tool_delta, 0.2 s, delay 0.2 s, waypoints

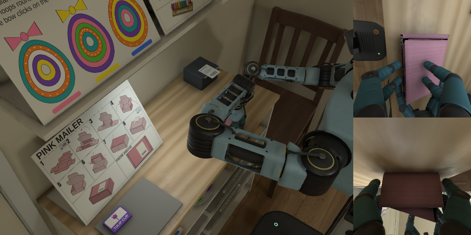R 193 1029 952, -46 59 -66, 82 1 -57, 112, tips 19 -70 129, 19 67 130, -19 68 130, -19 -70 129. L 176 982 870, -14 99 9, -82 -17 55, 43, tips 19 30 131, 19 -29 130, -19 -29 130, -19 29 131. Base. Camera 1066, 0 73 68, 100 1 0

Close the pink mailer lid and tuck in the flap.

R502499498500499500500t500497498i500506497m500505497r500497498 L500497502500500500501t500500500i500500500m500500500r500500500 B500500500
